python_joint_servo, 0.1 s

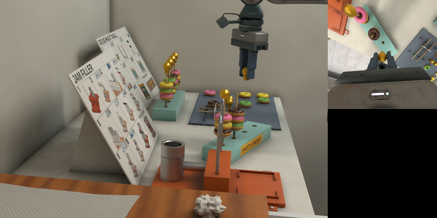R joints -67 56 -86 88 55 88 140, 559 187 215, 0 -1 -100, 35 -94 1, 25. Torso joints 521. Base. Camera 923 1522 485, -9 -96 -27, -100 9 2
arm.servo_j([-1.171, 0.979, -1.507, 1.544, 0.968, 1.529, 2.438])
arm.gripper.move(0.025)
torso.move(0.521)
base.move(0.000, 0.000, 0.000)

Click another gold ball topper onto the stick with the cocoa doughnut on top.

arm.servo_j([-1.179, 0.992, -1.489, 1.483, 0.982, 1.539, 2.500])
arm.gripper.move(0.000)
